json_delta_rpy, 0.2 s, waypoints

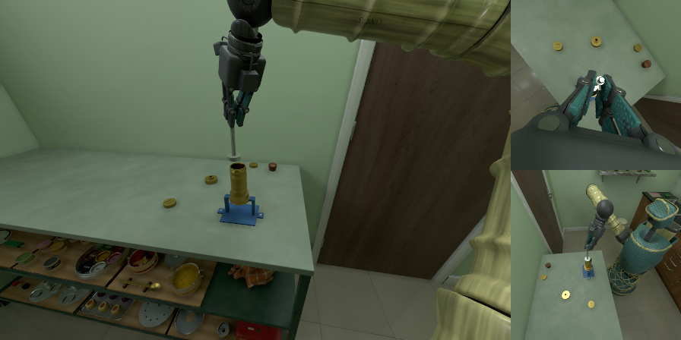R 585 -123 338, 46 9 -88, 17 -99 -1, 11. Base. Head -19 28. Camera 137 -30 420, 84 -28 -47, -32 -95 0

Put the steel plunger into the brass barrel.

{"arm": {"position": {"x": -5.1, "y": -2.5, "z": -2.0}, "rotation": {"roll": 0.0, "pitch": -0.1, "yaw": 0.0}, "grip": 0.00}, "base": {"forward": 0.1, "left": 0.0, "turn_left": 0.0}, "head": {"pan": 0.1, "tilt": 0.0}}
